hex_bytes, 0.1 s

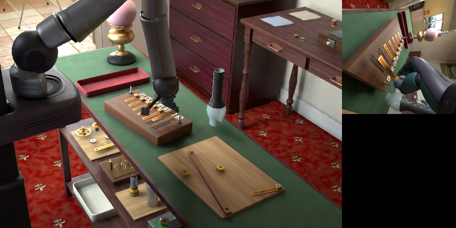R 26 839 1459, 50 79 34, -57 1 82, 3, tips 15 34 123, 16 60 125, 6 45 62, -10 43 56, -22 42 51. Base. Camera 940, 1 51 86, 100 -2 0

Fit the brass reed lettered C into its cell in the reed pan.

81D81B8287D88087D5FFF800800800800800800800800800800800800800800800800800800
